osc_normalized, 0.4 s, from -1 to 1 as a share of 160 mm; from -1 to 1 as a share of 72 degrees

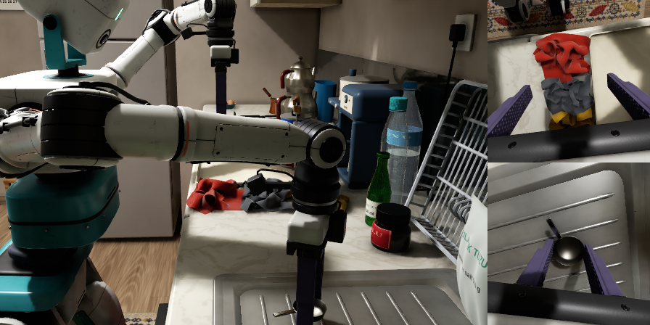R 522 -387 36, 0 0 -100, 39 92 1, 51. L 391 170 238, 0 0 -100, 0 100 0, 128. Base. Camera 389 -973 446, 5 96 -29, 100 -5 0

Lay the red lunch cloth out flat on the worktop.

[-0.002, -0.044, -0.037, 0.000, 0.000, 0.000, 0.24, 0.000, 0.000, 0.000, 0.000, 0.000, 0.000, -1.00, 0.000, 0.000, 0.000]
